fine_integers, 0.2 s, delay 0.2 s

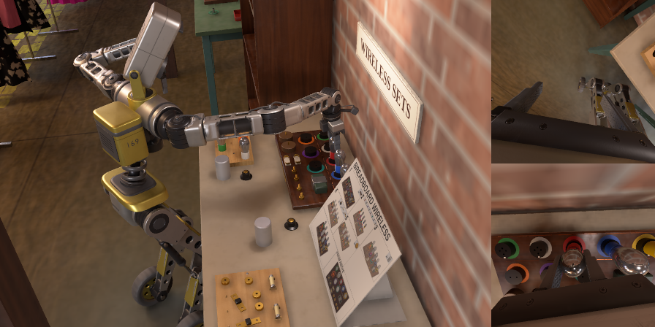R 591 -399 106, 10 -4 -99, -39 -92 -1, 39. L 290 369 193, 0 0 -100, 0 -100 0, 110. Base. Camera -650 -1531 1216, 48 66 -58, 78 -63 -7
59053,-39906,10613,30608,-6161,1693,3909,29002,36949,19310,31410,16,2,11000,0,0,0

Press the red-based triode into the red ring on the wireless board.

59058,-39902,10613,30596,-6156,1689,5209,28999,36958,19273,31404,9,13,11000,-3,-2,1
